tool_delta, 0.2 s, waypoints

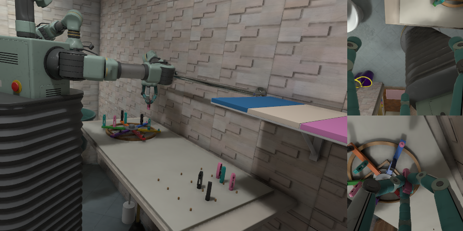R -117 266 1309, 3 100 -2, 86 -3 -51, 7, tips 0 -7 145, 12 7 146, -12 6 146. L -509 113 1235, 0 100 0, 93 0 -36, 142, tips 0 82 147, 71 -41 147, -71 -41 147. Base. Camera 1279, 3 25 97, 99 -10 0

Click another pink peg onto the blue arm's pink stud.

R529476532499501494501t500515491i475491484m526489483 L500500500500500500500 B500500500
